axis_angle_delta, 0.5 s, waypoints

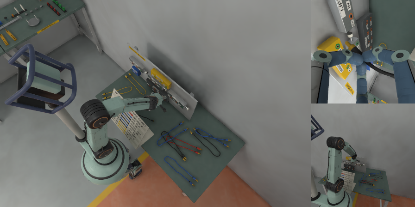R 475 3 1095, 51 23 -83, -75 59 -29, 2, tips 0 -9 129, 9 1 134, -9 2 134. Base. Camera 63 -427 2278, 28 32 -90, 72 -69 -2

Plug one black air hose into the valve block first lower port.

position: 0.3 11.0 -12.1; rotation: -0.18 0.07 0.98 33.5; gripper: 0.0; thumb: 0.0 0.4 -0.2; index: -1.5 -0.5 -1.1; middle: 1.4 -0.5 -1.0
